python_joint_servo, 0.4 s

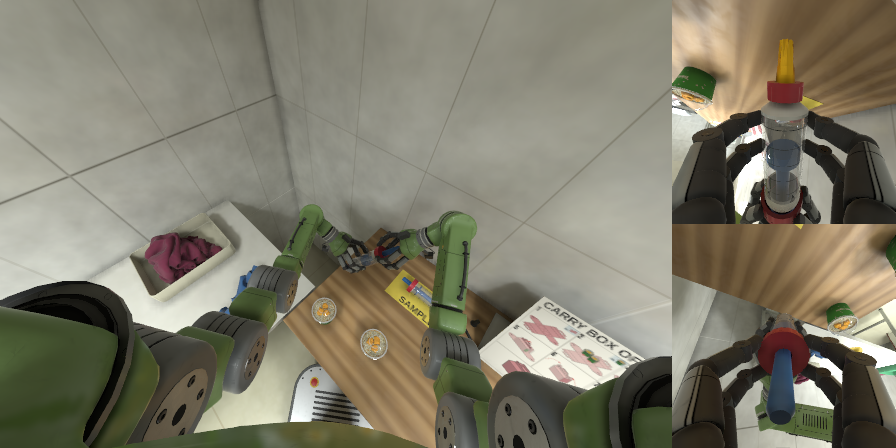R joints 9 -2 36 76 94 -138 -116, 505 -103 215, 5 63 -77, -99 11 3, 43, tips 19 -30 146, 18 29 146, -18 26 145, -18 -27 145. L joints -6 21 23 35 88 -115 -149, 510 -38 126, -27 -74 -62, 96 -23 -14, 40, tips 19 28 146, 18 -28 146, -18 -28 146, -18 28 146. Torso joints 843. Base. Camera 108 8 882, 60 7 -80, 12 -99 0
right.servo_j([0.155, -0.043, 0.628, 1.332, 1.644, -2.411, -2.016])
right.gripper.move(0.043)
right.move_thumb(0.019, -0.030, 0.146)
right.move_index(0.018, 0.029, 0.146)
right.move_middle(-0.018, 0.026, 0.145)
right.move_ring(-0.018, -0.027, 0.145)
left.servo_j([-0.101, 0.374, 0.393, 0.616, 1.537, -2.016, -2.595])
left.gripper.move(0.040)
left.move_thumb(0.019, 0.028, 0.146)
left.move_index(0.018, -0.028, 0.146)
left.move_middle(-0.018, -0.028, 0.146)
left.move_ring(-0.018, 0.028, 0.146)
torso.move(0.843)
base.move(0.000, 0.000, 0.000)

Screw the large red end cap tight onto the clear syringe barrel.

right.servo_j([0.143, 0.014, 0.492, 1.419, 1.653, -2.420, -2.671])
right.gripper.move(0.029)
right.move_thumb(0.018, -0.007, 0.138)
right.move_index(0.019, -0.007, 0.131)
right.move_middle(-0.017, -0.004, 0.134)
right.move_ring(-0.017, 0.004, 0.133)
left.servo_j([-0.103, 0.372, 0.396, 0.618, 1.536, -2.015, -2.592])
left.gripper.move(0.025)
left.move_thumb(0.019, 0.006, 0.138)
left.move_index(0.018, 0.002, 0.134)
left.move_middle(-0.018, 0.001, 0.136)
left.move_ring(-0.018, -0.002, 0.134)
